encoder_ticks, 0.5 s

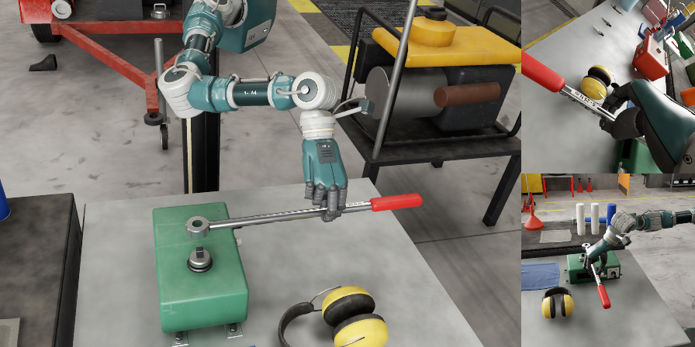R joints 62 63 -41 75 44 -83 46, 608 -528 1075, -1 1 -100, 71 -71 -1, 11, tips 15 40 124, 23 66 125, 7 66 125, -10 42 56, -22 42 51. Torso joints 749. Camera 840 -1214 1660, -39 71 -59, 85 53 7
2748,2761,1578,2901,2549,1104,2573,11,15,40,124,23,66,125,7,66,125,-10,42,56,-22,42,51,749

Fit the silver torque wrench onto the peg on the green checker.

2772,2733,1575,2832,2529,1132,2536,0,20,72,108,21,49,119,5,50,118,-11,43,56,-22,42,51,749
